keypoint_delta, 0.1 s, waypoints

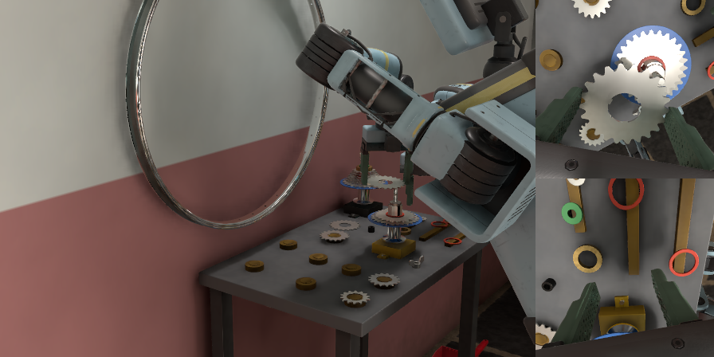R 378 527 1705, -1 100 -1, 89 0 -46, 55. L 262 431 1576, -3 100 7, 99 3 10, 87. Base. Camera 620, 0 26 97, 100 1 0

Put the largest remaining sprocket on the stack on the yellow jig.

R531531534500500501500500500 L527511529487499502512500504 B500500500
